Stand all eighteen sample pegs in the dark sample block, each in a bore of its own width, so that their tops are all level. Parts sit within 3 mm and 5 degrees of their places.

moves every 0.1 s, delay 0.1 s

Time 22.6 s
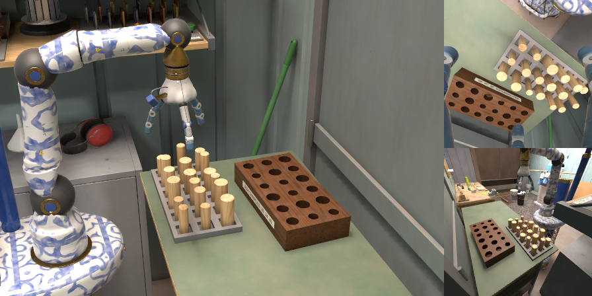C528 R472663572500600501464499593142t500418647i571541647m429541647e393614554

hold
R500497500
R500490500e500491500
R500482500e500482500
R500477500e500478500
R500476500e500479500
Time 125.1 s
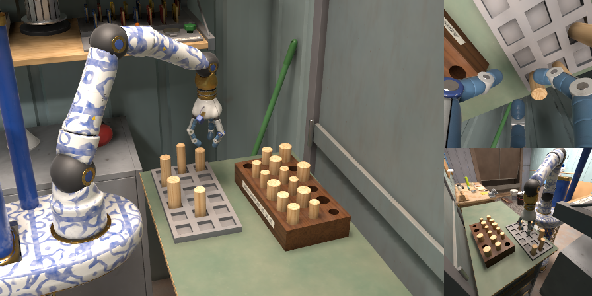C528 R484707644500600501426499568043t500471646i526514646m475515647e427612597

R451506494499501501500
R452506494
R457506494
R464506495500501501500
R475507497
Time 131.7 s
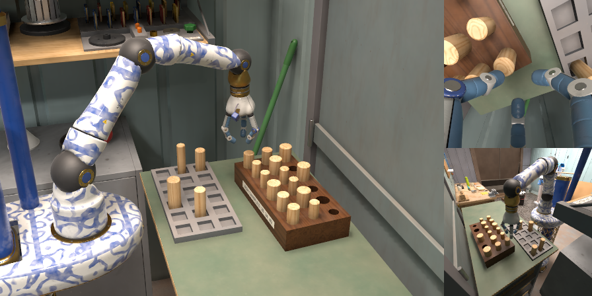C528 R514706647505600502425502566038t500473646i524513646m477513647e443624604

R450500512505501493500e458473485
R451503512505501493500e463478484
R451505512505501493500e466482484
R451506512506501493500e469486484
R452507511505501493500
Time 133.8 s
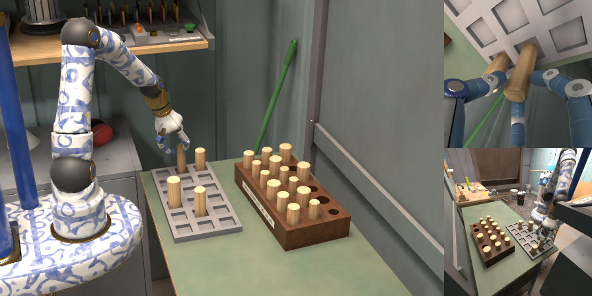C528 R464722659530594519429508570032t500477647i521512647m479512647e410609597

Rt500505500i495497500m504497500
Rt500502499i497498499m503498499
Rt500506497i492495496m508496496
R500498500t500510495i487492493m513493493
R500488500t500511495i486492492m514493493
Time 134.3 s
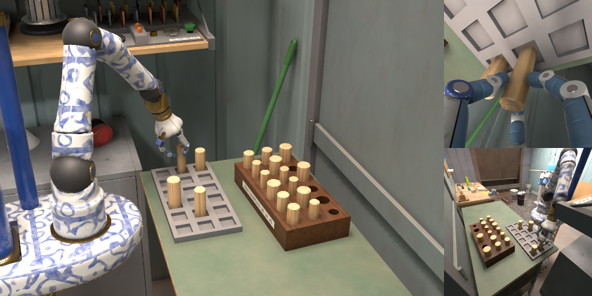C528 R464724659530593519429508570025t500480647i518510647m481510647e410610598

R500476500t500509496i489494494m511494495
R502463498t500507497i491495495m508495496
R506455496i491495496
R517458487500502500500t500508497i490494495m510494496
R530467479500504500500t500509496i488493494m511493494
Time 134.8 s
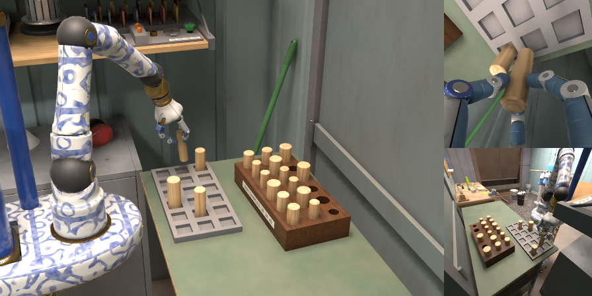C528 R465709658530593520429508570024t500480646i517510646m482510646e409605588

R538476474499504501500t500510495i487493493m513493493
R541482472499505501500
R542487471499505501500t500506498i491495496m508495497
R542490470499505501500t500506498e508501502
R543491470500505500500e509502505
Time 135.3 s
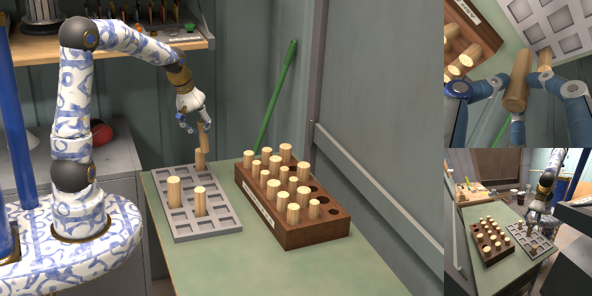C528 R482697646530594517434507575023t500481646i517510646m483510646e413604581

R542491470500506500500t500508497m509495496
R542492469499506501500
R543493470499505501500
R543492470500505500500
R542492470500506500500
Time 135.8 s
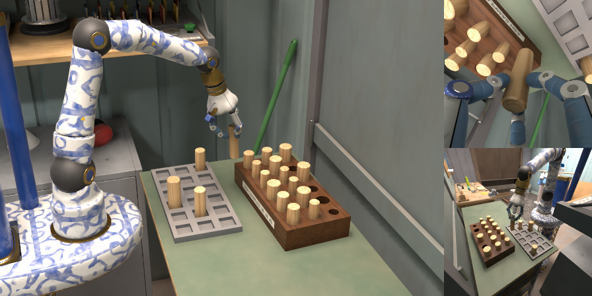C528 R509691627529595513442507581024t500481646i517510646m482510646e421606585

R542492470499506500500
R543492470499505500500
R543492470500505500500
R542492470500506501500t500508496i489494494m510493495
R542493470500506501500t500509496i487493494m512492494
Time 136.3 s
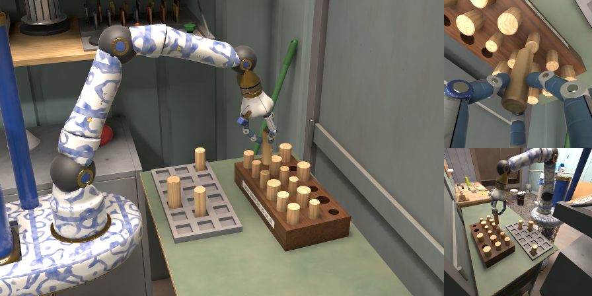C528 R532687611529595509451506587024t500481646i517510646m482510646e436612587

R543493470500505500500t500510495i487492493
R543495469499505500500t500509496i489493494m511493494e537526497
R543497470499505500500t500510496i487493494m513493494e540530494
R543503471500505500500e542535488
R542509471500506500500i487493493
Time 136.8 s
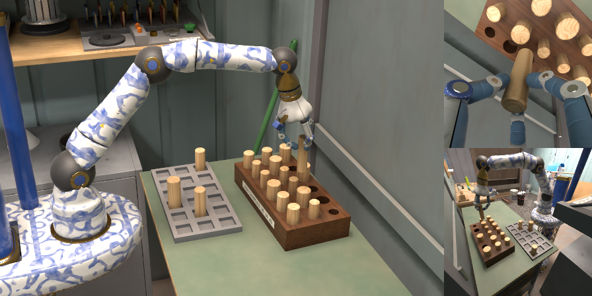C528 R556684594527596505459506591023t500481646i517510646m482510646e458626586

R539520473500505499500
R533530478500504499500
R522535485
R513535492
R505527498
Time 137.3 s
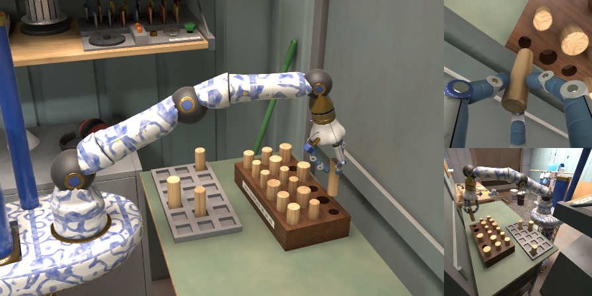C528 R575697581526597503467506594023t500481646i517510646m483510646e478648576

R502519500
R500509500
Rt500508497i489494495m510494495
Rt500506497i492495496m508495496
hold
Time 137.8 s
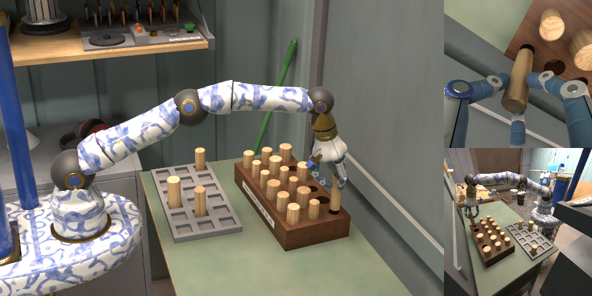C528 R576706580527596503467506594023t500481646i517510646m482510646e478649577

R500500500
R500502500500500501500
R500505499500500502500
R500508499
R499510500
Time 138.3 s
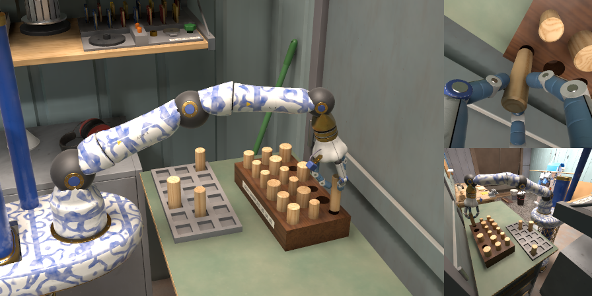C528 R576707580525597503467506594024t500480646i517510646m482510646e479650576

R499514501
R500518501
R501523500
R500524500
R500521500
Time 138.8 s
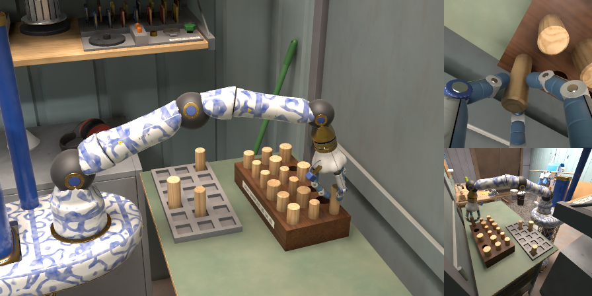C528 R576717580525597503467506594024t500480646i517510646m482510646e479652578

R500516500
R500509499
hold
hold
hold
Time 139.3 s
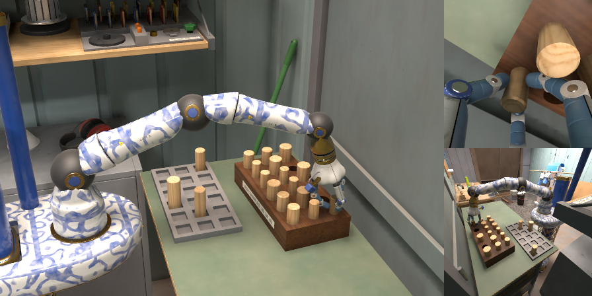C528 R576724580525597503467506594024t500480646i517509646m482510646e479653578

R500500500500501500500t500503499i495497498m504498498
Rt500501500i499500500m501500500
R500499500500501500500t500499500i501501500m499500500
R500497500t500498500i502501500m499501500
R500487500t500498500m498501500
R498475500t500497500i502501500m498501500
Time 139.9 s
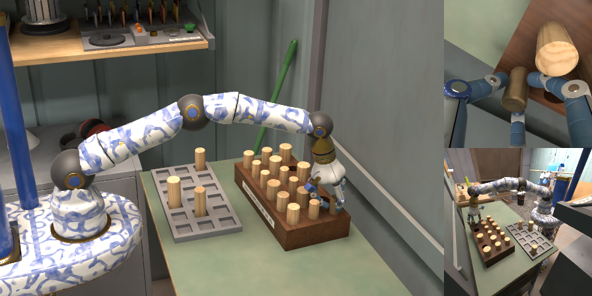C528 R576723580525597503468506595028t500478646i519511647m481511646e479653579

R491465501i502501500m498501500
R482460504501500501500i503502500e483471507
R468467507502500501500t500495500i505503500m496503500
R456479508503500502500
R449489509503500503500i503502500m497502500
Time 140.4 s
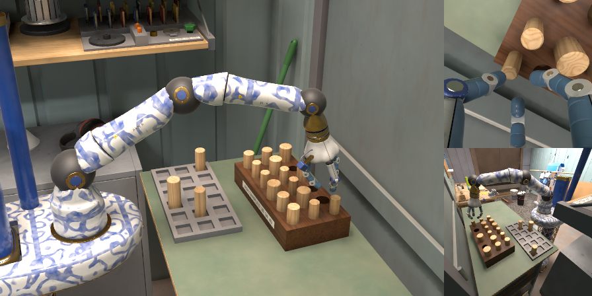C528 R568706582525597504468504595035t500474646i522513647m478513646e471639581

R448496510503500503500m498501500
R447501511503500503500
R447504511503500503500
R448506510503500503500e463475498
R448507510503500503500e464478496
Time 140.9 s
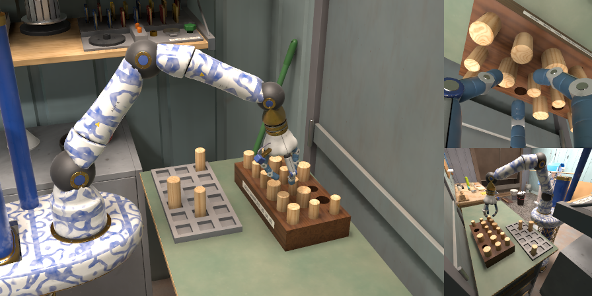C528 R543704586523597510469498595042t500471646i525514647m475515646e449617583

R448507510503501503500e464480491
R448506510503500503500e465482487
R448506510503500503500e466484485
R448507510503500503500
R448508509504500503500
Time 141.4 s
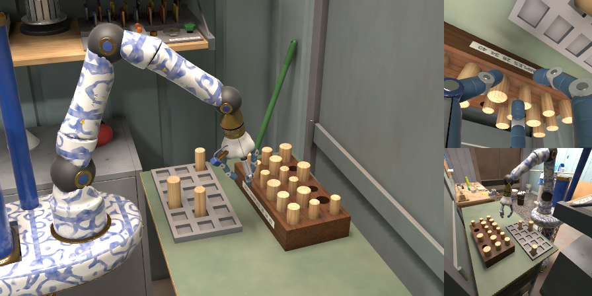C528 R511707592520597516470491595042t500471646i525514647m475515646e428606577

R450508509503500503500
R455508509503500503500
R461509508
R473509505501500501500
R485508503501500501500
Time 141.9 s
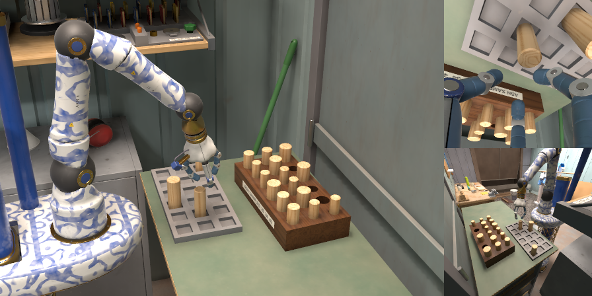C528 R488711597517596521470484594042t500471646i525514647m475515646e413601565

R494506501
hold
hold
hold
R501506499
